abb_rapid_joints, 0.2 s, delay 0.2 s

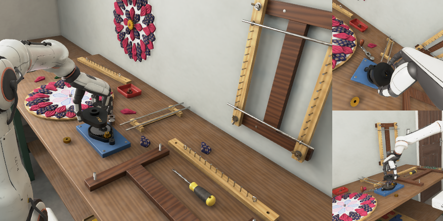R joints -53 -3 111 -56 68 59, 449 343 924, -1 0 -100, 99 -14 -1, 62, tips 21 11 177, 22 123 178, 9 64 89, -15 61 79, -31 59 72. Torso joints 335. Base. Camera 7 -564 1524, 57 65 -50, 77 -64 5
MoveAbsJ [-52.7,-2.5,111.1,-56.1,67.9,58.8], vmax, fine, tool0;
g_MoveTo 61.7;
Set_thumb [20.8,10.6,176.8];
Set_index [21.8,122.9,178.0];
Set_middle [9.0,64.2,88.6];
Set_ring [-14.6,61.1,79.1];
Set_little [-31.2,59.3,71.7];
Set_torso [335.4];
Set_base [0.0,0.0,0.0];

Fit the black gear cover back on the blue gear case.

MoveAbsJ [-49.2,-0.5,110.6,-52.0,58.9,53.3], vmax, fine, tool0;
g_MoveTo 46.2;
Set_thumb [23.4,53.4,170.6];
Set_index [24.4,80.2,171.9];
Set_middle [9.0,64.2,88.5];
Set_ring [-15.0,61.6,78.7];
Set_little [-30.1,58.6,72.6];
